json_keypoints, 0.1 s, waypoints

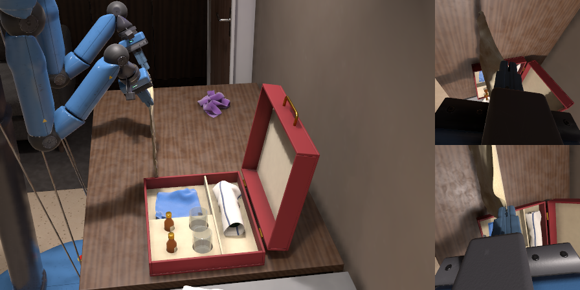R 401 -51 321, 41 30 -86, 91 -1 42, 2. L 404 229 320, 40 -32 -86, 91 -1 42, 1. Base. Camera 359 -1693 1172, 14 84 -53, 99 -16 1
{"right": {"points": [352.7, -87.6, 424.7, 391.6, -51.3, 316.6, 411.4, -51.5, 325.8]}, "left": {"points": [356.2, 266.9, 423.7, 413.7, 228.9, 324.9, 394.3, 229.1, 315.9]}, "base": [0.0, 0.0, 0.000]}

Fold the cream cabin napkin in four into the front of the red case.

{"right": {"points": [354.6, -87.2, 425.5, 391.7, -51.5, 316.5, 413.8, -51.7, 326.6]}, "left": {"points": [356.1, 267.5, 423.6, 413.0, 229.5, 324.6, 394.9, 229.6, 316.1]}, "base": [0.0, -0.5, 0.000]}
